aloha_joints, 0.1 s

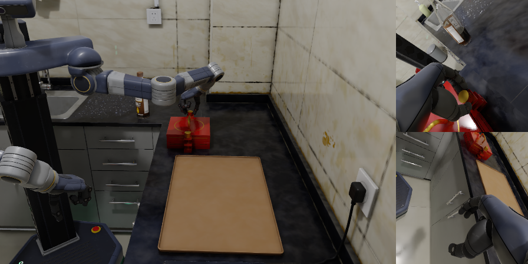R joints 22 80 -76 65 109 -84 -69, 509 -29 91, 0 0 -100, -34 94 0, 63, tips 15 8 124, 24 85 125, 7 85 125, -10 40 66, -21 39 60. L joints 44 86 87 55 -120 -106 112, 145 644 89, -2 0 -100, 82 58 -2, 27, tips 15 -26 124, 23 -68 126, 7 -68 125, -10 -40 66, -22 -39 59. Torso joints 490. Base. Camera 1284 -181 684, -71 54 -45, 61 79 0
[0.759, 1.509, 1.514, 0.957, -2.098, -1.852, 1.953, 0.28, 0.015, -0.026, 0.124, 0.023, -0.068, 0.126, 0.007, -0.068, 0.125, -0.010, -0.040, 0.066, -0.022, -0.039, 0.059, 0.384, 1.391, -1.323, 1.126, 1.904, -1.475, -1.200, 0.65, 0.015, 0.008, 0.124, 0.024, 0.085, 0.125, 0.007, 0.085, 0.125, -0.010, 0.040, 0.066, -0.021, 0.039, 0.060, 0.490, 0.000, 0.000, 0.000]

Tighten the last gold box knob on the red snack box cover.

[0.776, 1.517, 1.520, 0.947, -2.080, -1.869, 1.979, 0.28, 0.015, -0.026, 0.124, 0.023, -0.068, 0.126, 0.007, -0.068, 0.125, -0.010, -0.040, 0.066, -0.021, -0.039, 0.059, 0.384, 1.391, -1.323, 1.124, 1.904, -1.476, -1.201, 0.65, 0.015, 0.008, 0.124, 0.024, 0.085, 0.125, 0.007, 0.085, 0.125, -0.010, 0.040, 0.066, -0.021, 0.039, 0.060, 0.490, 0.000, 0.000, 0.000]
